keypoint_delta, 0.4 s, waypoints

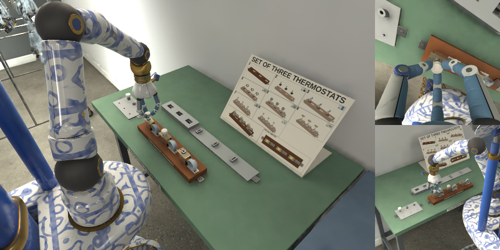R -172 611 801, 0 100 -1, 56 -1 -83, 19, tips 0 -19 147, 15 8 147, -15 8 146. Base. Camera 1559, -1 65 76, 100 2 0

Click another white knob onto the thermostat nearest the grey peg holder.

R501505499509500487490501515t500524487i473484481m528483479 B500500500
